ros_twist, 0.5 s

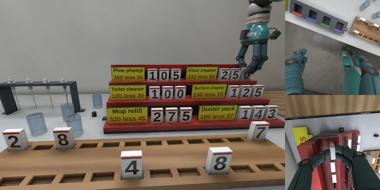R 506 -571 161, -3 1 -100, -94 33 3, 9, tips 0 -13 145, 12 13 147, -12 13 147. L 361 320 295, 0 0 -100, 0 -100 0, 126, tips 0 75 145, 12 -74 147, -12 -74 147. Base. Head -21 18. Camera 194 -33 216, 89 -34 -31, -36 -93 0

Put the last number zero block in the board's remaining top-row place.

right_twist: {linear: {x: -0.016, y: 0.005, z: 0.087}, angular: {x: 0.00, y: 0.00, z: 0.00}}
right_gripper: {position: 0.026}
right_thumb: {thumb_x: 0.000, thumb_y: -0.017, thumb_z: 0.000}
right_index: {index_x: 0.000, index_y: 0.016, index_z: -0.001}
right_middle: {middle_x: 0.000, middle_y: 0.014, middle_z: -0.001}
left_twist: {linear: {x: 0.000, y: 0.000, z: 0.000}, angular: {x: 0.00, y: 0.00, z: 0.00}}
left_gripper: {position: 0.126}
left_thumb: {thumb_x: 0.000, thumb_y: 0.000, thumb_z: 0.000}
left_index: {index_x: 0.000, index_y: 0.000, index_z: 0.000}
left_middle: {middle_x: 0.000, middle_y: 0.000, middle_z: 0.000}
cmd_vel: {linear: {x: 0.000, y: 0.000}, angular: {z: 0.000}}
head: {pan: 0.00, tilt: 0.00}
